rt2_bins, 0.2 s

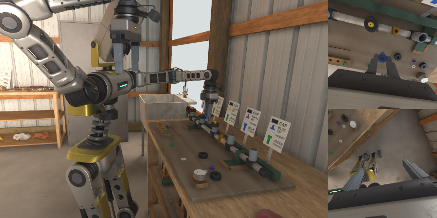R 256 -312 467, 0 0 -100, 0 -100 0, 110. L 488 255 207, -1 0 -100, 42 -91 0, 24. Base. Camera 482 -897 499, -19 95 -23, 98 21 2

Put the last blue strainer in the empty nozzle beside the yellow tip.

0 128 128 128 128 128 128 0 158 107 130 128 128 128 209 128 128 128
